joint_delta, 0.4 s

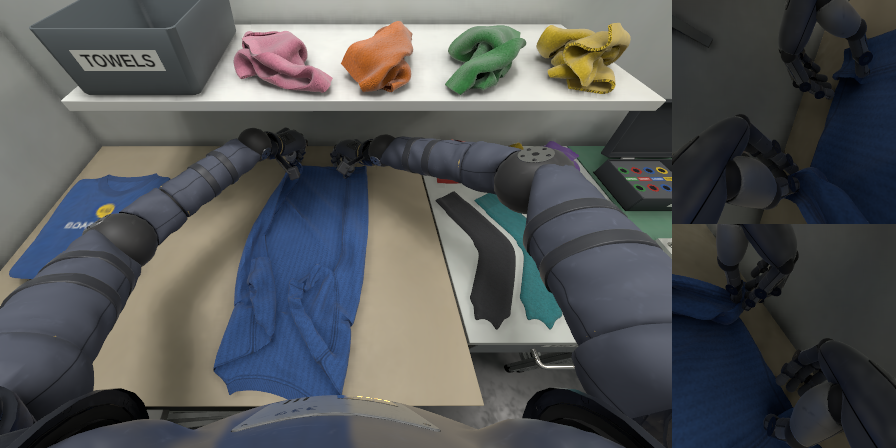R joints 80 13 -111 53 76 -15 23, 732 -17 41, 21 14 -97, 80 55 25, 34, tips 15 22 125, 21 71 125, 4 72 125, -12 72 121, -28 74 109. L joints 59 24 -63 65 44 -37 -6, 746 120 69, 39 10 -92, -71 66 -23, 0, tips 15 -37 125, 22 -52 126, 5 -52 125, -13 -48 122, -28 -49 109. Torso joints 696. Base. Head 0 54. Camera 123 0 597, 58 0 -81, 0 -100 0

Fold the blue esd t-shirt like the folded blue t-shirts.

R509510505515499482519500t500499499i500500501m500499500r500500500l500500500 L486488500525381480567500t505460479i497522489m500510495r500501500l500500500 B500500500
